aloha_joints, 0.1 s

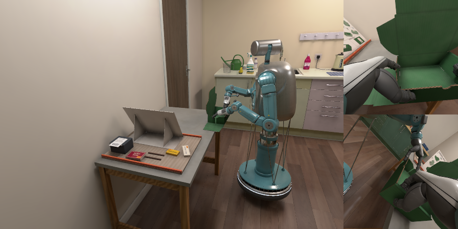R joints 20 29 -27 116 59 -77 -46, 391 -106 46, 11 6 -99, 10 99 7, 16, tips 15 33 123, 21 64 125, 4 65 125. L joints -8 13 -16 132 12 -63 47, 395 102 61, 12 -58 -80, -98 -22 1, 93, tips 21 -7 124, 23 -110 122, 5 -119 124. Torso joints 282. Base. Camera 131 1803 771, 37 -86 -37, -93 -37 -6
[-0.133, 0.228, -0.273, 2.305, 0.208, -1.103, 0.824, 0.97, 0.021, -0.007, 0.124, 0.023, -0.110, 0.122, 0.005, -0.119, 0.124, 0.350, 0.508, -0.478, 2.032, 1.021, -1.348, -0.807, 0.17, 0.015, 0.033, 0.123, 0.021, 0.064, 0.125, 0.004, 0.065, 0.125, 0.282, 0.000, 0.000, 0.000]

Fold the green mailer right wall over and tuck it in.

[-0.135, 0.227, -0.272, 2.305, 0.206, -1.100, 0.825, 0.93, 0.021, -0.009, 0.124, 0.018, -0.115, 0.120, 0.010, -0.113, 0.126, 0.347, 0.510, -0.475, 2.032, 1.026, -1.344, -0.811, 0.01, 0.018, 0.055, 0.115, 0.020, 0.048, 0.119, 0.004, 0.056, 0.122, 0.282, 0.000, 0.000, 0.000]
